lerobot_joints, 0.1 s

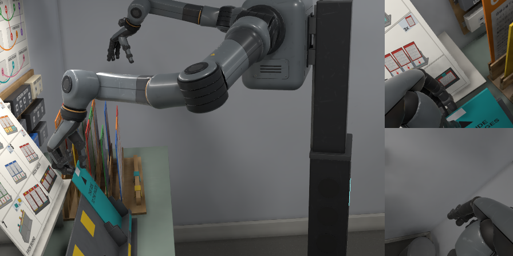R joints 58 61 -34 61 -128 71 -149, 723 -394 357, 0 0 -100, 91 -42 0, 96, tips 17 -13 122, 29 106 123, 6 107 125, -18 107 121. L joints 11 74 -22 111 59 -74 54, 511 395 209, -31 -16 -94, -87 -34 35, 15, tips 17 -31 124, 25 -63 125, 6 -62 124, -13 -41 66. Torso joints 768. Base. Camera -176 1572 689, 29 -92 -28, -96 -29 -4
{"right_j1.pos": 57.5, "right_j2.pos": 61.0, "right_j3.pos": -34.2, "right_j4.pos": 61.4, "right_j5.pos": -127.5, "right_j6.pos": 71.0, "right_j7.pos": -148.6, "right_grip.pos": 100, "right_thumb_x.pos": 16.9, "right_thumb_y.pos": -12.7, "right_thumb_z.pos": 121.9, "right_index_x.pos": 29.1, "right_index_y.pos": 106.0, "right_index_z.pos": 123.5, "right_middle_x.pos": 5.6, "right_middle_y.pos": 107.0, "right_middle_z.pos": 124.6, "right_ring_x.pos": -18.0, "right_ring_y.pos": 106.8, "right_ring_z.pos": 121.1, "left_j1.pos": 11.1, "left_j2.pos": 74.1, "left_j3.pos": -22.1, "left_j4.pos": 111.0, "left_j5.pos": 59.3, "left_j6.pos": -73.9, "left_j7.pos": 54.2, "left_grip.pos": 15, "left_thumb_x.pos": 17.0, "left_thumb_y.pos": -31.2, "left_thumb_z.pos": 123.6, "left_index_x.pos": 24.9, "left_index_y.pos": -62.5, "left_index_z.pos": 125.1, "left_middle_x.pos": 5.6, "left_middle_y.pos": -62.5, "left_middle_z.pos": 124.5, "left_ring_x.pos": -13.1, "left_ring_y.pos": -40.6, "left_ring_z.pos": 66.3, "t1.pos": 768.2, "forward.pos": 0.0, "left.pos": 0.0, "turn_left.pos": 0.0}

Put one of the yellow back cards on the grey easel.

{"right_j1.pos": 57.6, "right_j2.pos": 61.0, "right_j3.pos": -34.2, "right_j4.pos": 61.3, "right_j5.pos": -127.5, "right_j6.pos": 71.0, "right_j7.pos": -148.6, "right_grip.pos": 100, "right_thumb_x.pos": 16.8, "right_thumb_y.pos": -12.7, "right_thumb_z.pos": 121.9, "right_index_x.pos": 29.1, "right_index_y.pos": 105.9, "right_index_z.pos": 123.5, "right_middle_x.pos": 5.6, "right_middle_y.pos": 107.0, "right_middle_z.pos": 124.6, "right_ring_x.pos": -18.0, "right_ring_y.pos": 106.8, "right_ring_z.pos": 121.1, "left_j1.pos": 14.1, "left_j2.pos": 74.1, "left_j3.pos": -21.6, "left_j4.pos": 109.5, "left_j5.pos": 61.3, "left_j6.pos": -76.1, "left_j7.pos": 53.0, "left_grip.pos": 16, "left_thumb_x.pos": 17.1, "left_thumb_y.pos": -31.0, "left_thumb_z.pos": 123.6, "left_index_x.pos": 25.3, "left_index_y.pos": -63.3, "left_index_z.pos": 125.1, "left_middle_x.pos": 5.6, "left_middle_y.pos": -62.3, "left_middle_z.pos": 124.4, "left_ring_x.pos": -13.3, "left_ring_y.pos": -40.6, "left_ring_z.pos": 66.5, "t1.pos": 768.2, "forward.pos": 0.1, "left.pos": 0.0, "turn_left.pos": 0.0}
